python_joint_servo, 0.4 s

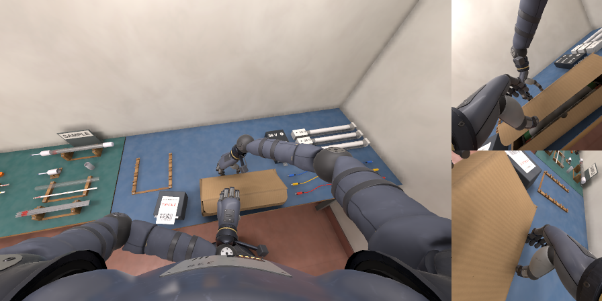R joints 56 14 -95 59 -92 47 129, 498 -22 847, -2 -23 -97, -2 97 -23, 55, tips 15 12 124, 21 82 125, 4 84 125, -13 85 122, -27 87 109. L joints 24 17 -104 110 -48 -96 98, 319 -34 949, 50 -8 -86, -86 5 -51, 62, tips 15 -8 124, 21 -86 125, 4 -86 126, -13 -86 121, -27 -88 109. Torso joints 893. Base. Head 0 56. Camera 122 0 1592, 56 0 -83, 0 -100 0
right.servo_j([0.974, 0.238, -1.652, 1.024, -1.611, 0.821, 2.254])
right.gripper.move(0.055)
right.move_thumb(0.015, 0.012, 0.124)
right.move_index(0.021, 0.082, 0.125)
right.move_middle(0.004, 0.084, 0.125)
right.move_ring(-0.013, 0.085, 0.122)
right.move_little(-0.027, 0.087, 0.109)
left.servo_j([0.418, 0.300, -1.814, 1.911, -0.835, -1.670, 1.713])
left.gripper.move(0.062)
left.move_thumb(0.015, -0.008, 0.124)
left.move_index(0.021, -0.086, 0.125)
left.move_middle(0.004, -0.086, 0.126)
left.move_ring(-0.013, -0.086, 0.121)
left.move_little(-0.027, -0.088, 0.109)
torso.move(0.893)
base.move(0.000, 0.000, 0.000)
head.move(0.001, 0.970)

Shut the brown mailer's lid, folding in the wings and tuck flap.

right.servo_j([0.970, 0.239, -1.651, 1.023, -1.609, 0.819, 2.248])
right.gripper.move(0.058)
right.move_thumb(0.016, 0.011, 0.124)
right.move_index(0.021, 0.083, 0.125)
right.move_middle(0.004, 0.083, 0.125)
right.move_ring(-0.013, 0.084, 0.122)
right.move_little(-0.027, 0.086, 0.109)
left.servo_j([0.276, 0.209, -1.815, 1.798, -0.886, -1.710, 1.724])
left.gripper.move(0.075)
left.move_thumb(0.015, 0.000, 0.124)
left.move_index(0.021, -0.093, 0.125)
left.move_middle(0.004, -0.093, 0.126)
left.move_ring(-0.013, -0.094, 0.121)
left.move_little(-0.027, -0.095, 0.107)
head.move(0.001, 0.968)
